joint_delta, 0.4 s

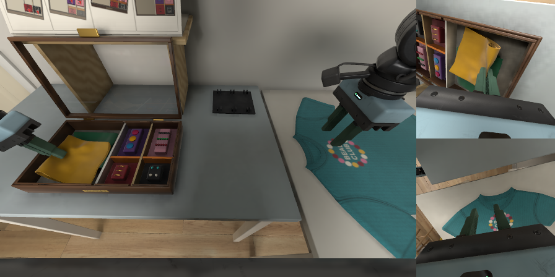R joints 138 62 -90 117 -79 97 -33, 456 -295 114, 1 1 -100, 100 -1 1, 36. L joints 118 84 -82 107 -66 82 -158, 441 395 49, -1 -43 -90, 0 90 -43, 3. Torso joints 296. Base. Head 0 52. Camera 223 0 390, 62 0 -78, 0 -100 0

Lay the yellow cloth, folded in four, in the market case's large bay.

L471509490466536473437497 B500500500 E500500
